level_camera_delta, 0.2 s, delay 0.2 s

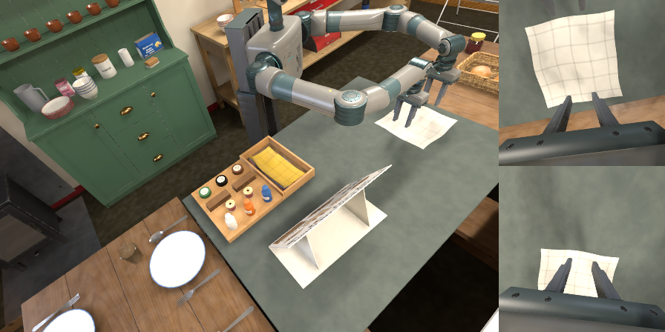R 511 907 934, -1 100 1, -55 -1 83, 49. L 675 906 1044, 0 100 0, -55 0 84, 49. Base. Camera 985, -15 75 65, 98 19 0

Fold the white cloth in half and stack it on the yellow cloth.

R516515506500498499500 L514514509500498499500 B500500500
